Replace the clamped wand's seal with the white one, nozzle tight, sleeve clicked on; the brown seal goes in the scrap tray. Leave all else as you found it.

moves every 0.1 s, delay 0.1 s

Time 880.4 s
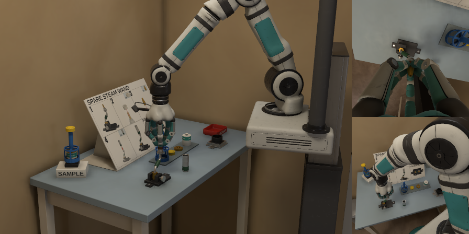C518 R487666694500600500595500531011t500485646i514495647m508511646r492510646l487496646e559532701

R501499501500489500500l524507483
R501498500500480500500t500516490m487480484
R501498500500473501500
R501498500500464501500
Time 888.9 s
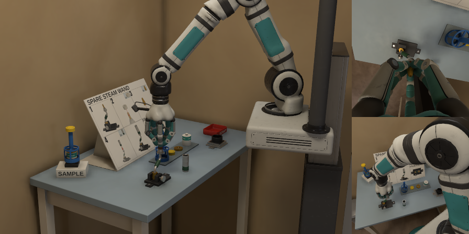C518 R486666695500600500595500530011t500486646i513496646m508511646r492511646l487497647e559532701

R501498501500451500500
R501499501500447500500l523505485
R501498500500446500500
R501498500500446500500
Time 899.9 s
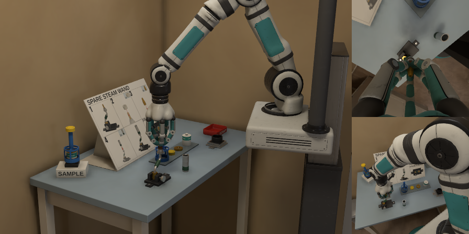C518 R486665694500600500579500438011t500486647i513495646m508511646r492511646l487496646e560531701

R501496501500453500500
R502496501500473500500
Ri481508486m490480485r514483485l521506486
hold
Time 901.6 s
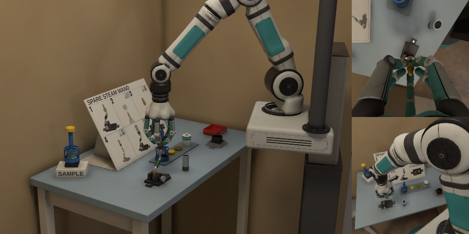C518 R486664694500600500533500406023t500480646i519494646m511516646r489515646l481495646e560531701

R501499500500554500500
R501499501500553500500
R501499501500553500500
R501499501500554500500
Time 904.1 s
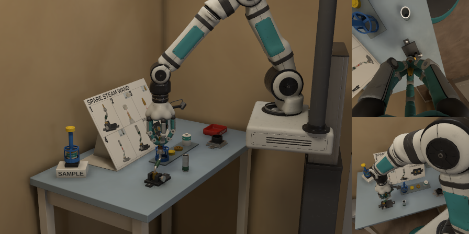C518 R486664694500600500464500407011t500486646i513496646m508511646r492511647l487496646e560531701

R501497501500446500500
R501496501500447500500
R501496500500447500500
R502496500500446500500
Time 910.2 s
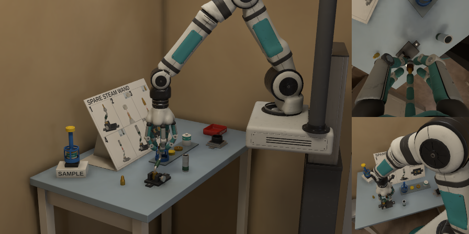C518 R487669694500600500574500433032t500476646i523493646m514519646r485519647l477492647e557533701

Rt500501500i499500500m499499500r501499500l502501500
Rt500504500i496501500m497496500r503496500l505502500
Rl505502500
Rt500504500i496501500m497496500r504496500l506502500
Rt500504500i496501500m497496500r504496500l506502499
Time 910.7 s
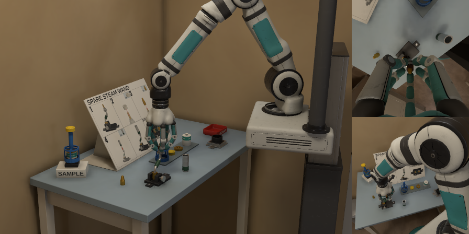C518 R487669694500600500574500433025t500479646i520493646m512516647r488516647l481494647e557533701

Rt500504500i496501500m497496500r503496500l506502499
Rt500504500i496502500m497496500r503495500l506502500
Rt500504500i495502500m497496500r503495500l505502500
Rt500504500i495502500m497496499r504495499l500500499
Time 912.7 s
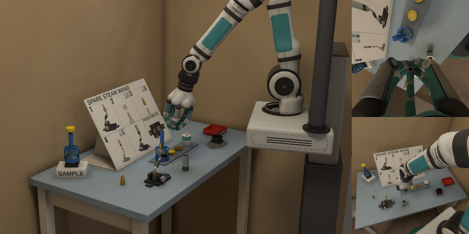C518 R499659721474597504542515410011t500485646i514495646m508511647r493510646l488496647e584524707

R519500541499518498500t500509495i487505492m493488492r507489492l515504490
R518500540499518498500t500510494i486505491m492487491r508488491l517505489
R518500539499519499500
R518499539499519500500r508488492l516504490
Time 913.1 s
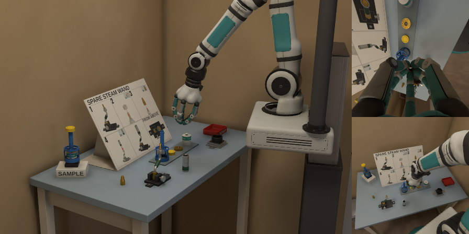C518 R507659738476597508516513402011t500485646i515495646m508511646r493509646l488496647e587524709

R518499539499519500500
R518499539499519501500
R518500539500518502500
R518500539501518503500
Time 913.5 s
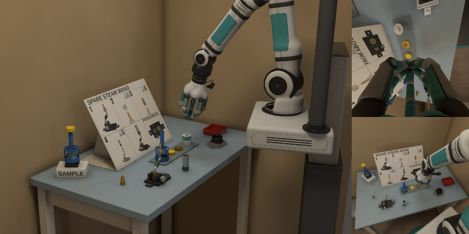C518 R516659757478597513485510402011t500485646i514495646m508511646r493510646l488496647e588524711

R518500539501519503500
R519499539501519503500
R519499539502518504500
R519500539503517505500
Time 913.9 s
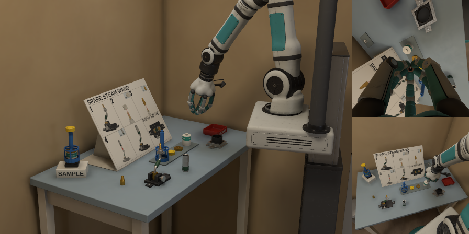C518 R524659774478595520458509410011t500485646i514495646m508511646r493510646l488496647e588524714

R519500540504517506500
R519500541503518505500
R520499543501518503500
R521499545498518501500
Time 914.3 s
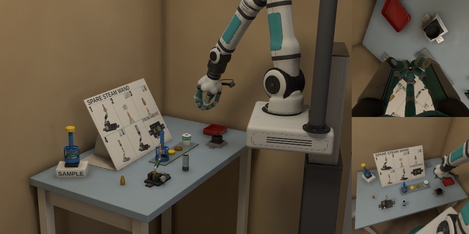C518 R532659791477593530435508424011t500485646i514495646m508511646r493510646l488496647e587525718

R520500543494516498500
R518501541491515496500
R517504540489514495500t500508496i488504493m494488493r507490493l514503492
R517510539488513494500t500507497i490504495m496490495r506492495l512502494
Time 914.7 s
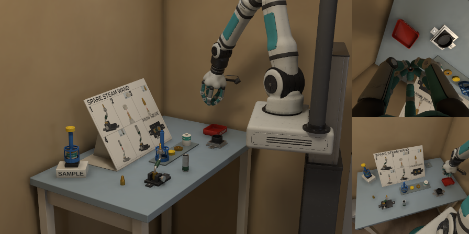C518 R540659809486596524419503441011t500485646i514495646m508511646r493510646l488496647e584527729

R515523535488512494500
R512536529488511495500m495490494l512502493
R508543518489508495500i489505493m494490493l513503492
R505542509491506496500i489504494m494490494r505492495l512503493
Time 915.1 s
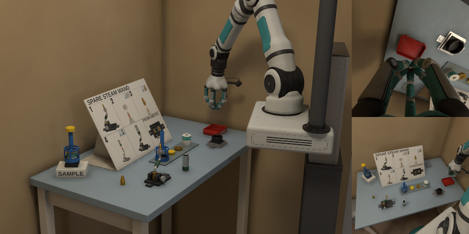C518 R546671823497600507411500455011t500485646i515495646m509511647r493510647l488496647e578537748

R502535503495504498500
R501525500
R501513499
hold
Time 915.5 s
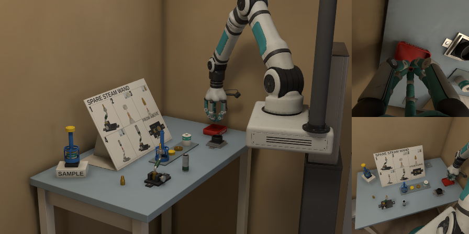C518 R547685825500600500409500459011t500485646i515495646m509511647r493510647l488496647e574547761

hold
R500498499500500500500
hold
hold
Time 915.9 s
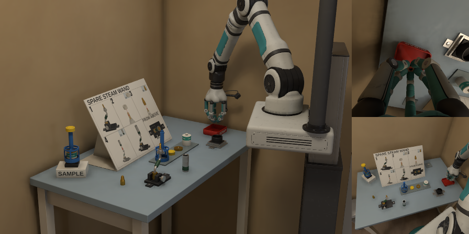C518 R547685825500600500409500459011t500485646i515495646m509511647r493510647l488496647e574547761

hold
hold
R500499498t500508496i489505494l512502494
hold
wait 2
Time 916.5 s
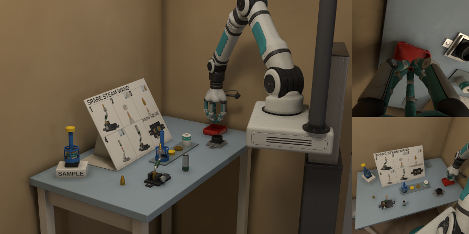C518 R547685824500600500409500459011t500485646i515495646m508511647r493510647l488495647e574547761

R501506498500501500500
R501514498500502500500
R501519499500502500500
R500519499500502500500
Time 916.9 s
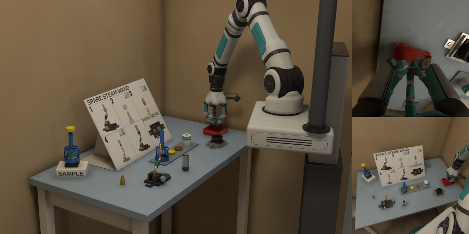C518 R547689824500600500408500461011t500485646i515495646m508511647r493510647l488495647e573549763

R500515499
R501509499
R501504500
hold
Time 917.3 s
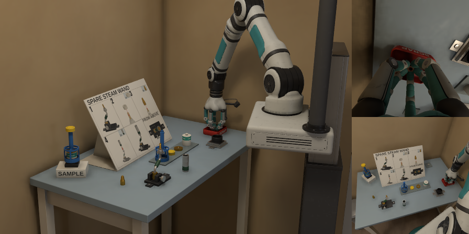C518 R547695824500600499407500462011t500485646i515495646m508511647r493510647l488495647e572553766

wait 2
Rt500504498i494502497m497495497r502496498l506501497
Rt500499500i499500500m500499500r500499500l501500500
Ri501500500m500501500r500501500l499500500
Rm501501500r500501500
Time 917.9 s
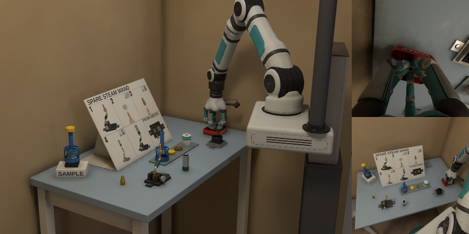C518 R547696824500600500407500462012t500484647i515495647m509511647r492510647l487495648e572553766

Rt500500499i501500499r500501499l499500499
Rt500499499i501500499m501501499r499501499
Rt500495499i505499499m503504499r497504499l495498499
Rt500492500i508498500m505507499r494508499l490497499
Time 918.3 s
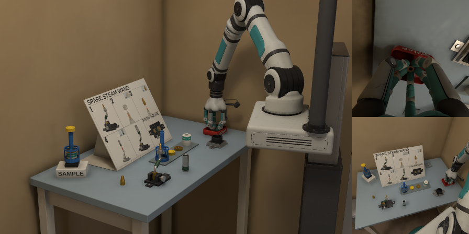C518 R547696824500600500407500462015t500483646i516494646m509512647r492511647l486495648e572553766

Rm504506500r495507500l491497499
Rt500497501i503499501l494498500
hold
Rr498502501
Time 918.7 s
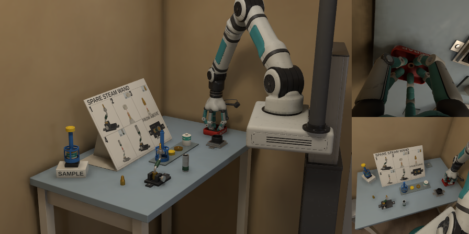C518 R547696824500600500407500462030t500475646i523493646m514518646r487517646l477492646e572553766

R501495499r498503501
R500487499
R499477499501501500500r499501501
R496469500501502500500
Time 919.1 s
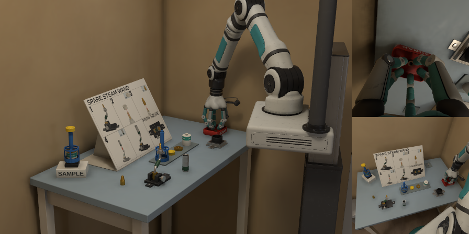C518 R547692824500600500407500462032t500476647i523493647m514519646r486520647l477492646e572552765

R488466502500502500500r500499500
R475468505
R464474508
R460480509500499500500
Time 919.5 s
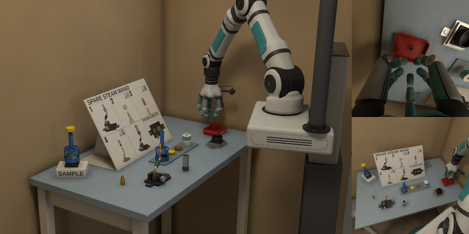C518 R539679826500600500407500464032t500476647i523493647m514519646r485519647l477492646e572546759

R462485509500498500500
R468488507500497500500
R479492504
R491496501
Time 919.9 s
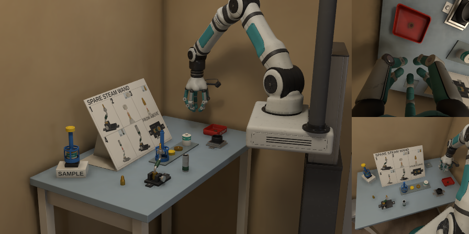C518 R524673830500600500408501461032t500476647i523493647m514519646r485519647l477492646e566549759

hold
hold
hold
Rt500497501i505498502m502503502r499503501l496499502
Rt500481506i526491506m511516506r489515505l480494505
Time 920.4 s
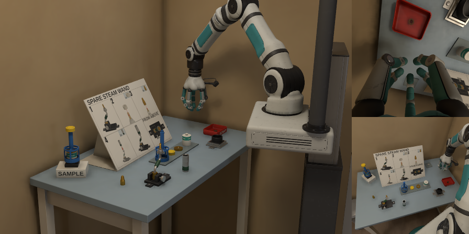C518 R523673830500600500408500461032t500476647i523493647m514519646r485519647l477492646e565550759

Rt500459506i553483504m525535506r475535506l442481501
Rt500446500i578475485m533546500r467546500l424476488
Rt500453495m529540495r471540495l430477478
Rt500471493
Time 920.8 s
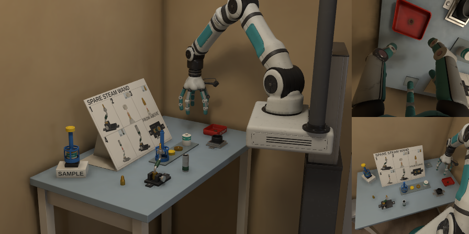C518 R523673830500600500408500461122t500430652i583473648m540555653r460556653l417473648e565550759

Rt500487496
Ri510497492m503504498
Rl497499497
Ri506498495
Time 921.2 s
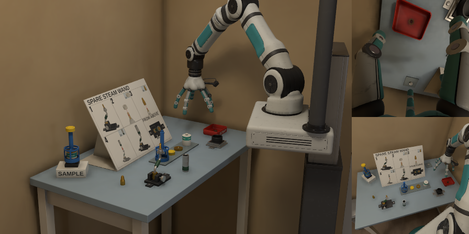C518 R523673830500600500408500461158t500410647i609465633m552572647r447572647l390464631e565550759

R498499501t500509500m499498500r502498500
R494499504t500512500m496495500r504495500
R490499507501499501500t500512500m495492500r506492500
R487499508502499502500t500509499m494492499r506492499
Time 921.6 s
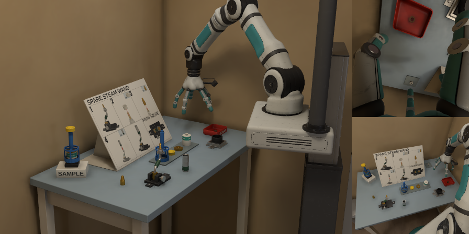C518 R521673831500600500408500461151t500419647i613464629m550569647r450569647l389464631e564551760

R485499508502499502500t500506500m494492499r506492499
R483499509503500502500t500505500m494492499r506492499
R480499509504500502500t500504500m494491500r506492500
R478499509504499503500t500505500m494491500r506491500
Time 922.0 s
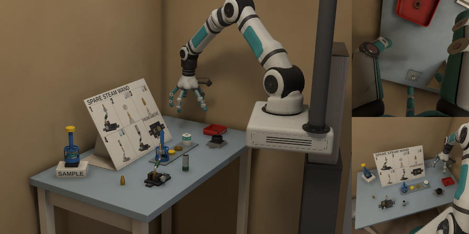C518 R514673836497600504408499460128t500427647i613464629m542559646r458558646l389464631e561553761

R477499508503499503500t500506500m493491500r507491500
R477499507503499503500t500507500m493491500r507490500
R476499505503499502500t500508500m493490500r507490500
R476500503t500508500m493490500r507490500
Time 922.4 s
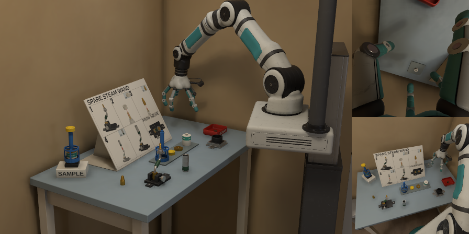C518 R503673840494599509409498459106t500435647i613464629m535548646r466548647l389464631e558557762

R476502502500499500500t500508500m493490500r507490500
R476503502498499499500t500508500m493490498r507490497
R476504500497499499500t500508500m493490494r507490493
R477506499497499498500t500509500m493491491r507491491
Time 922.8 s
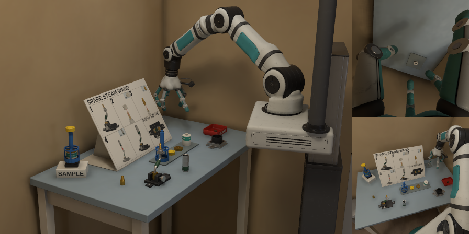C518 R492674841495600507409498458080t500445647i613464629m527536646r474536645l389464631e552564764

R478508498498498498500t500510500m494492489r506492489
R480511497498498498500t500511495m494492491r506492492
R484512497497499498500t500512492m494492495r506492495
R488514497t500511488m494491498r506491498
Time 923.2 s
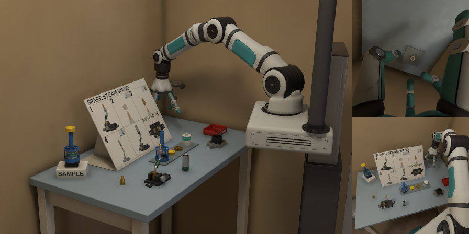C518 R484678840497600503410499456057t500455646i613464629m519527635r481526634l389464631e546574766

R492514498499500499500t500511490m497495499r503495499
R497513498499500499500t500510494m497496500r503496500
R499510499t500509497
R500508499t500507499
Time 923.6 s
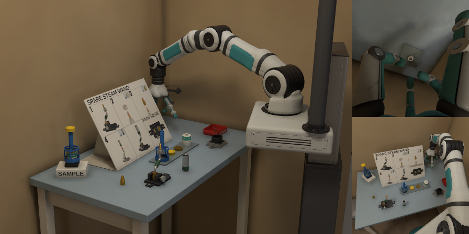C518 R480685840500600500410500456034t500471633i613464629m514519633r486519633l389464631e542583768

R500505499500501500500t500505500
Rt500495501i499500501m499498499r501499499
R501500499500500500500t500502500i500499500m500500499r500500499
Rr499500500
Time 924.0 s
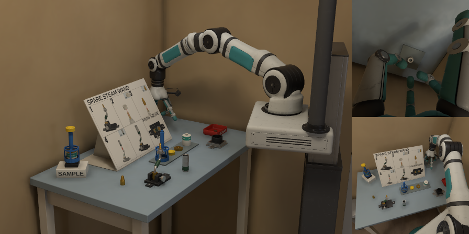C518 R480687840500600500410500456030t500474633i613464629m513517633r487518632l389464631e542585768

Rr500500501
R501504499i500501500r500500501
R501514499i500501500
R501523499
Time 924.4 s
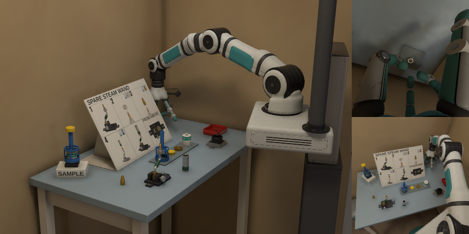C518 R480689840500600500410500456028t500478633i613463629m513518632r487518633l389464631e542585769

R501527499
R500524499
R501518499
R501509499
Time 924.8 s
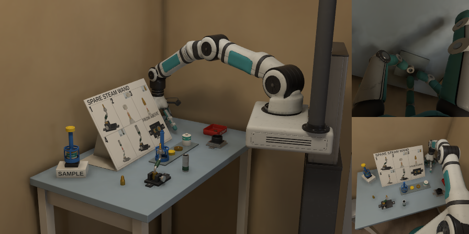C518 R480700840500600500410500456028t500478633i613464629m513518632r487518633l389464631e540592770

R501503499
hold
hold
Rt500503500m498498500r502497500
Rt500505500m497497500r503496500
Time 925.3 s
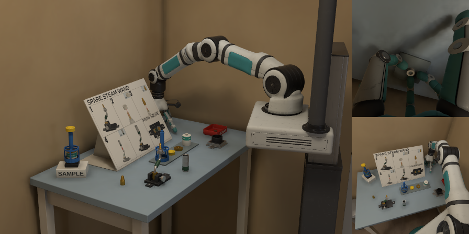C518 R480701840500600500410500456028t500478632i613464629m513518632r487517632l389464631e540594770

hold
Rt500504500m498496500r503496500
Rt500504500m498496500r503496500
Rt500504500m498496500r503496500
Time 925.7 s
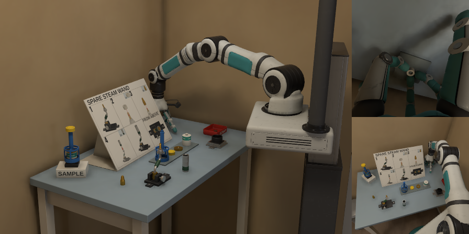C518 R480701840500600500410500456018t500483632i613464629m510514632r490513632l389464631e540594770

Rt500505500m497496500r503496500
Rt500501499m500500499r500500499
Rt500502498i496501503m499498498r501498498l500501500
Rt500502497i494502505m498498497r502498497l504501503
R501496499t500503498i494502505r502497498l506502505
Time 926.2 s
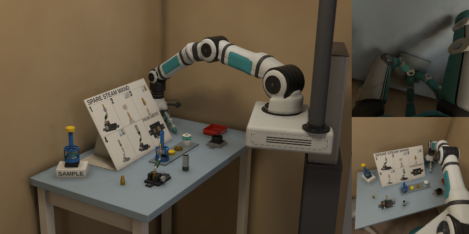C518 R480701840500600500410500456014t500486633i613464629m509513633r491512633l389464631e540594770

R501488499i494502505l505501504
R501476499501499501500i494502505l502501502
R502465498503498503500i494502504
R504456496506497505500i494502504
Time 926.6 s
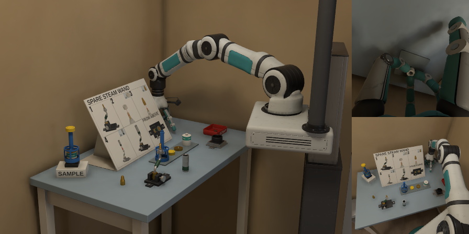C518 R480697840500600501410500456013t500486632i605466635m509513632r492512632l398467638e541590770

R506449494508496507500i493502504
R509447490510495508500
R513449487512495509500i495501503l501500500
R517453482512495509500
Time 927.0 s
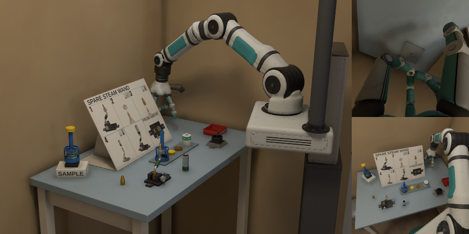C518 R482677838490599512413497450013t500486632i598468640m509513632r492512632l397467638e547566762

R523457477512495509500i497501502l501500501
R527463471512495508500l504501503
R531471465512495507500
R533481460510494505500l502501501
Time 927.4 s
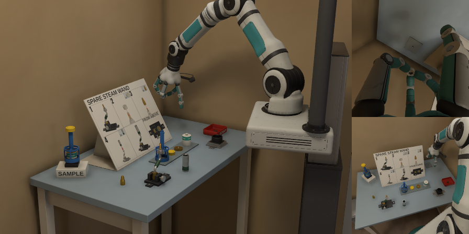C518 R489660831476593527417495444013t500486632i595469642m509513632r492512632l398467638e561543747

R533490457506493502500
R532497456502493499500
R530499454500492496500l502501501
R527500453500491495500
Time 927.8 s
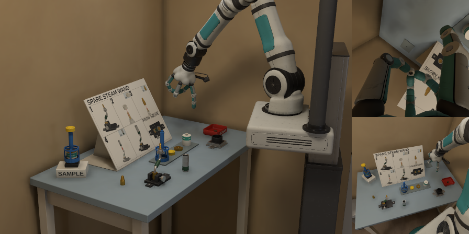C518 R502653814468588536423498436013t500486632i594470643m509513632r492511632l401468640e574530731

R524500451500490495500l504501502
R521500450499489495500
R518499450498488494500l503501502
R514499451496487492500
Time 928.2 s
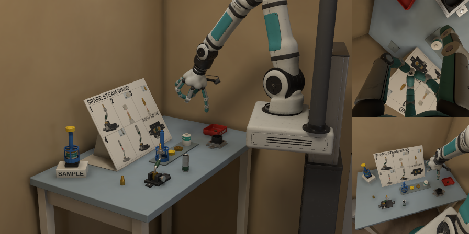C518 R514653790469590532434504425013t500486632i594470643m509513632r492511632l405469642e584525719

R509499453494486490500
R505500455493485489500
R502500456494484490500
R499499457495484491500
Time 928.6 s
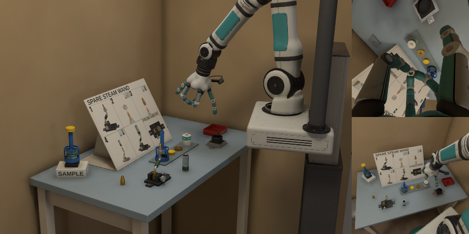C518 R518653769476595520452506413013t500486632i594470643m509513632r492511632l406470643e591523710

R497499457496483493500
R494499457497482495500
R492500458498481496500
R489500459499481497500
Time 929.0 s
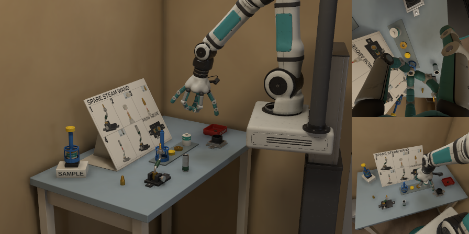C518 R517653750482598510475506403013t500486632i594470643m509513632r492511632l406470643e594523707

R487499460500481499500
R485499460500481500500
R483499460500481500500
R481500461500482502500
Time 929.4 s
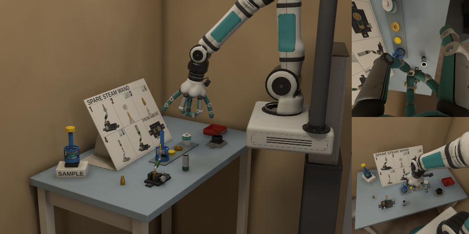C518 R512653733483598506503507400013t500486632i594470643m509513632r492511632l406470643e594523706

R479500461501482504500
R477499461501482503500
R476499462500483499500
R474502464499484494500
